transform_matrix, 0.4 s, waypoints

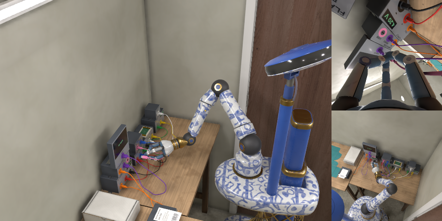R 598 80 992, 85 51 -13, -53 82 -20, 0, tips 0 -1 142, 9 1 144, -8 2 145. Base. Camera 140 1453 2189, 20 -82 -54, -98 -21 -4
matrix: -0.003 -0.530 0.848 0.598 -0.241 0.824 0.514 0.080 -0.971 -0.203 -0.130 0.992; gripper: 0.000; thumb: 0.000 -0.001 0.142; index: 0.009 0.001 0.144; middle: -0.008 0.002 0.145
base: 0.000 0.000 0.000

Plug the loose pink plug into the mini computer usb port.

matrix: -0.001 -0.447 0.895 0.622 -0.074 0.892 0.445 0.086 -0.997 -0.066 -0.034 0.983; gripper: 0.002; thumb: 0.000 -0.005 0.146; index: 0.010 0.006 0.146; middle: -0.009 0.005 0.146
